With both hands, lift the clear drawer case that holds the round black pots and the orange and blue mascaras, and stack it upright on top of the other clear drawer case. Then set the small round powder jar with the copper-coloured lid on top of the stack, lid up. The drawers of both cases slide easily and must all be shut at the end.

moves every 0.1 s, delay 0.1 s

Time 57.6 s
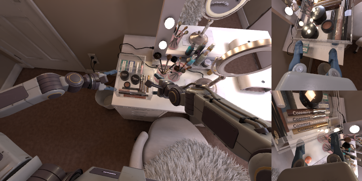C569 R521621306470576558509442581072e545533235 L474620310573559535491558419072e389569254

R485499522 L497499522
R486498523 L498498522
R487498523 L499498523
R487498523 L499498523
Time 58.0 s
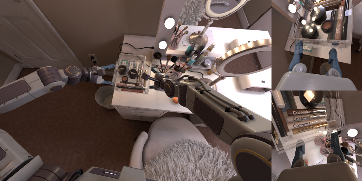C569 R518621315470576558509441580072e543537240 L470621319573559534491559420072e391568257

R488499523 L500499522
R489499522500499501500 L501498522500501499500
R490499522 L502498522
R491498522 L503498522
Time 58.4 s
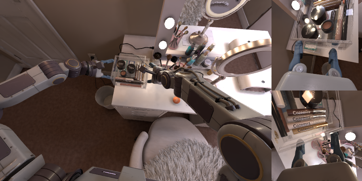C569 R516622322470576558509442581072e542540243 L469621326574559534490558419072e394568260

R492499523501499501500 L504498522
R492499523 L504499522501501499500
R492499522 L505499523
R493498522 L505499522
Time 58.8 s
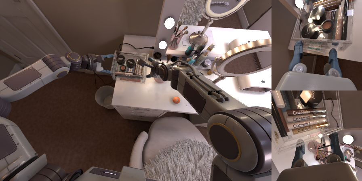C569 R515622330471576558510442581072e542545248 L468621335574559534490558419072e398569264

R494499522 L506498522
R494499523 L506498522
R494500523 L507499522
R494500522501499501500 L507500522500501499500
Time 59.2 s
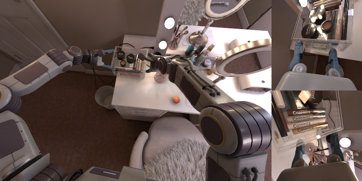C569 R515622338471576558510442581072e542551252 L468622342574559534490559420072e404570268

R495501521 L507501522
R495502521 L507502521
R494503520 L506503519
R494504517 L506504517
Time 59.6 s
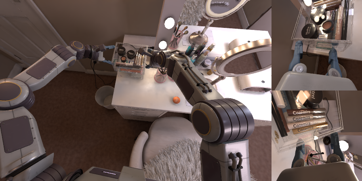C569 R515624345471576558510442581072e543559256 L468623350574558533490558420072e410573273

R494504513 L506504513500501500500
R494503510 L506503510
R495502508 L507502507
R494502507 L506502506
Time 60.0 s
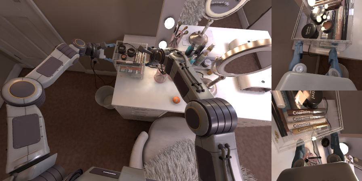C569 R515626350471576558510442581072e542568259 L468625355574559533489559420072e416578276

R494503506 L506502505
R494503506 L506502505500501499500
L506501503
hold
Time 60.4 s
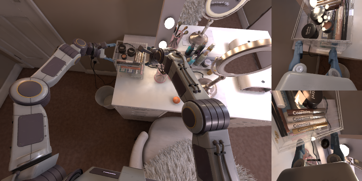C569 R515627352471576558510442581072e542571260 L468627357574559533489559420072e418579277

hold
R495498501
L507498500
hold
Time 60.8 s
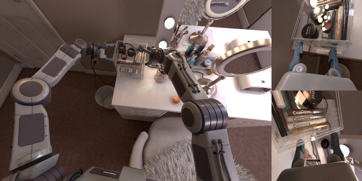C569 R515628352471576559510442581072e542572260 L468627357574558533490559420072e418580277

hold
hold
hold
hold
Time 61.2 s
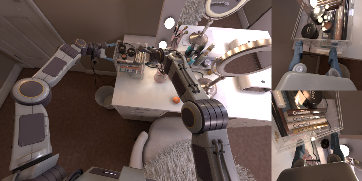C569 R515628352471576559510442581072e542572260 L468627357574559533490559420072e418580277

hold
hold
hold
hold
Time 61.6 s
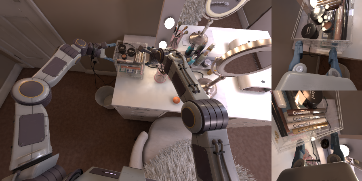C569 R515628352471576559510442581072e542572260 L468627357574559533490559420072e418580277

hold
hold
hold
hold
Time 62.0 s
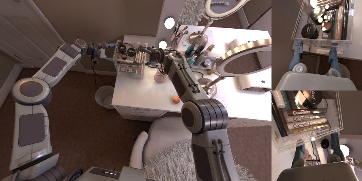C569 R515628352471576559510442581072e542572260 L468627357574559533490559420072e418580277

hold
hold
hold
hold
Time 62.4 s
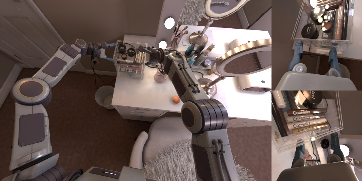C569 R515628352471576559510442581072e542572260 L468627357574559533490559420072e418580277

hold
hold
hold
hold
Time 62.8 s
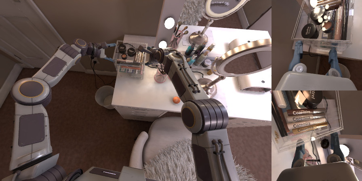C569 R515628352471576559510442581072e542572260 L468627357574559533490559420072e418580277

hold
hold
hold
hold
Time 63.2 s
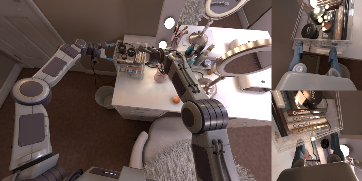C569 R515628352471576559510442581072e542572260 L468627357574559533490559420072e418580277

hold
hold
hold
hold
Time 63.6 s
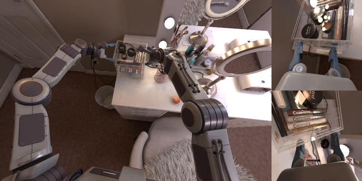C569 R515628352471576559510442581072e542572260 L468627357574559533490559420072e418580277

hold
hold
hold
hold
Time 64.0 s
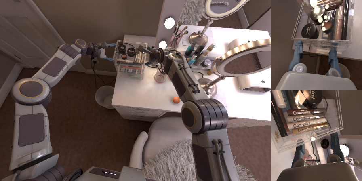C569 R515628352471576559510442581072e542572260 L468627357574559533490559420072e418580277

hold
hold
hold
hold
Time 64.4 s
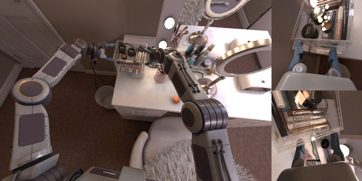C569 R515628352471576559510442581072e542572260 L468627357574559533490559420072e418580277

hold
hold
hold
hold
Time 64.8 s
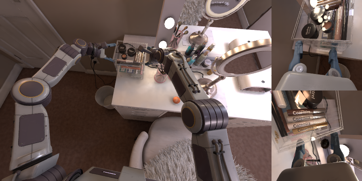C569 R515628352471576559510442581072e542572260 L468627357574559533490559420072e418580277

hold
hold
hold
hold
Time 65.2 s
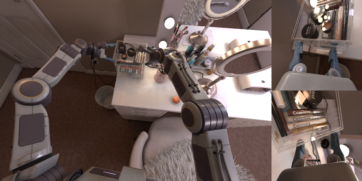C569 R515628352471576559510442581072e542572260 L468627357574559533490559420072e418580277

R495501501500499501500 L507501501499501499500
R495504502499499501500 L507504501498501500500
R495506502498499501500 L507506501497501500500
R495506502 L507506501
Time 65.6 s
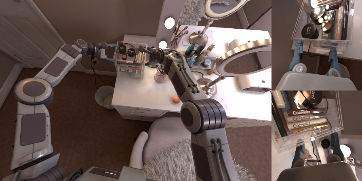C569 R515629352471576558511443581072e542573260 L468628357574559532489558419072e419581277

R495506502499499501500 L507507501498501499500
R495506501 L507506500
R495504501 L507504500
hold
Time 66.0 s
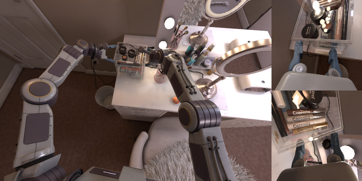C569 R516631352471577556511444582072e542577261 L468630358574560531489556418072e421583278

hold
hold
L506503499
R498502499 L502503500
R502501498 L498502500
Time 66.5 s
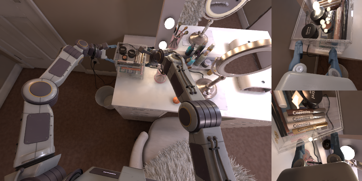C569 R516631352470577556511444582072e542577261 L468630358574560531489556418072e421583278

R506494497 L492499499500501501500
R509484495 L485492497500502502500
R509471491 L481483493501504503500
R508463485500498500500 L480477486502507505500
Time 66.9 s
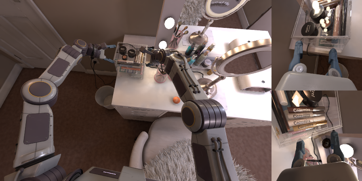C569 R517629352470577557511444582072e544573260 L466630357574560530488556418072e420583278

R509462474500494496500 L480476476502510508500
R512467464499489493500e504447477 L482478469503513510500
R513479459499484490500 L485483467503514511500
R513490459499482489500 L489488468502514511500
